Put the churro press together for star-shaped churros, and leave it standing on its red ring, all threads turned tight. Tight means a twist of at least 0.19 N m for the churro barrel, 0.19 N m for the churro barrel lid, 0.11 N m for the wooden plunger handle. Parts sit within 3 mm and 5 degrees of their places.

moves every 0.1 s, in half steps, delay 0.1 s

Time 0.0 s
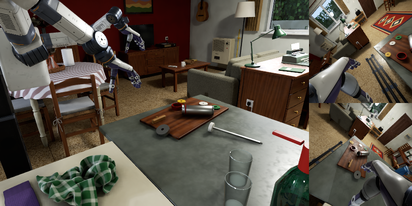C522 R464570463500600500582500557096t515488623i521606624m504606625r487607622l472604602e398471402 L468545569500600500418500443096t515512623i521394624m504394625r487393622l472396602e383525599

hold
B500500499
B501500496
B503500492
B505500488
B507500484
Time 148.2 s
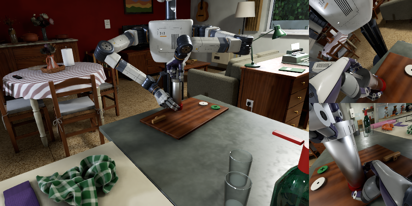C522 R527624535574567504506500400057t516510624i523582625m506582625r490543556l478541551e424544560 L528582535499600500533500406057t520489624i524417625m506418625r490460560l479460554e611538529

L500498500502520499500
L500498500500520500500e481492492
R500500500500500500500 L500500500500500500500t492473495r500499498l500499498
Rt499544487
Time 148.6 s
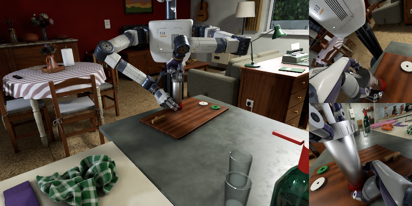C522 R527624535574567504506500400057t517510625i523582625m506581625r490543556l478541551e424544560 L528582535500600500522500403057t520489624i523417625m505418625r490459558l479459552e609538529

hold
Lr499498499
hold
Lt495476496i500513499m501511498
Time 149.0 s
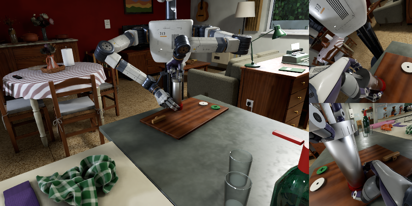C522 R527624535574567503505500400057t516510624i523582625m506581625r490543556l478541551e424544560 L528582535500600500527500404057t518489624i524417625m505417625r490458556l478458551e609538529

Lt497489499i500506500m501505499r500501500
Lt500501500i500499500m500499500
Lt500503500i500497500m500498500
Lt499504500i500496500m500496500
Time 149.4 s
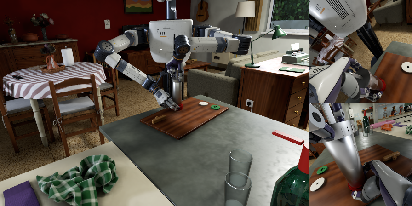C522 R527623535574567504505500400057t515510624i523582625m506582625r490543556l478541551e424544560 L528582535500600500526500404060t519491624i524416625m505416625r490458556l478458551e609538529

Lt498509500i500491500m500491500r500501503l500501501
Lt498507500i500493500m501491500l501502505
Lt498504500i500497500m501496500r500501507l500501504
Lt498500500l500501503
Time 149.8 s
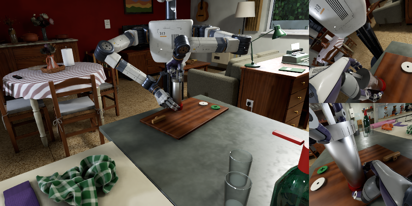C522 R527623535574567504506500400057t514510624i524582625m506582625r490543556l478541551e424544560 L528582535500600500526500403075t517498624i524408625m506408625r490459558l478460552e609538529

Ll500500502
Lm500501500r500500502
L500486500r500500502l500500502
L500468500t500498500i500502500m500502500r500500503l501501503
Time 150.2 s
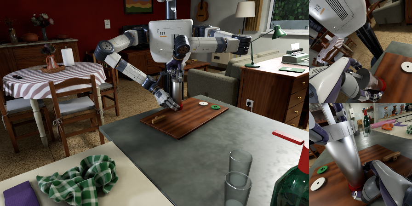C522 R527623535574567504506500400057t514510624i524582625m506582625r490543556l478541551e424544560 L528582535500600500526500403075t515498624i524409625m506408625r490460563l478460556e609538529

L500442500500496497500t500488500i500512500m500512500l501501503
L500420500502492496500m500512500
L499426496507478486500t500489500i500512500m500512500
L499454493514460473500t500490500m500507500
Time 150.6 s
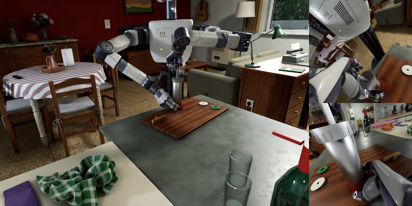C522 R527623535574567504506500400057t514511624i524582625m506582625r490543556l478541551e424544560 L529568535502600501530501405054t515488624i524419625m506419625r490460566l479461559e608531528

L501476492519448466500t500492500i500505500m500505500
L502482490520444465500t500498500i500505500m500505500e502480499
Re498500501 L504486489525444467500t500497500e508484504
L505488488527442470500t500497499m500503499r500500499e515492506
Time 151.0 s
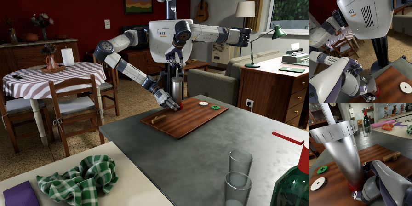C522 R527623535574567505506500400057t514511624i524582625m506582625r490543556l478541551e424544560 L530562534522596520563501423040t515481625i524426626m506426625r490460566l479461559e608527528

L507494486531444475500t500499500m500501500r500500499e522504508
L509496485533444478500t500499500r500500499e529508510
L511500485536444481500r500500501e538514515
L513502487537444485500e544518518
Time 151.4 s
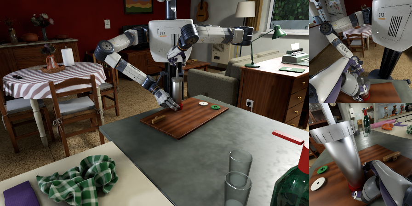C522 R527623535574567505506500400057t514510624i524582625m506582625r490543556l478541551e424544560 L531560532524583551590502455036t515479624i524428625m506428625r490460566l479461559e614529530

L513506487538444489500e550518523
L514512489539444494500
L515516490540444498500
L516518492540444501500r500500499e568550548
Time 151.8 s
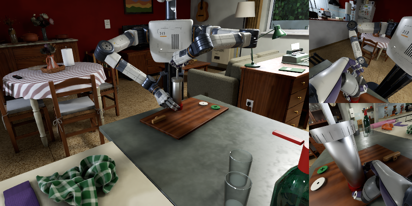C522 R527623535574567505506500400057t514511624i524582625m506582625r490543556l478541551e424544560 L533561531506566575600502491036t515479624i524428625m506428625r490460567l479461560e622532534

L515522493539444504500e566562555
L515526496539444509500e565572566
L515530496538444515500e562574576
L514534499535444518500e559570584
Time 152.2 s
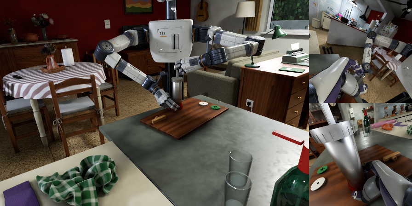C522 R527623535574567505506500400057t514511624i524582625m506582625r490543556l478541551e424544560 L535564530470541586595502532036t515479624i524428625m506428625r490460566l479461560e636544545

L513540500535444520500e554566590
L510540502533444525500e545556590
L497540513526452522500e531548578
L481532524520464518500e514546558
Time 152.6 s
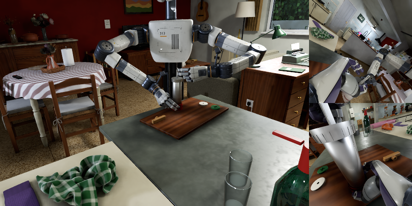C522 R527623535574567505506500400057t514510624i524582625m506582625r490543556l478541551e424544560 L536571529433512573574502568036t515479624i524428625m506428625r490460566l479461560e647558564

L470518527512478511500e501542538
L468508524e492534519
L477502516e491522508
Le496510501
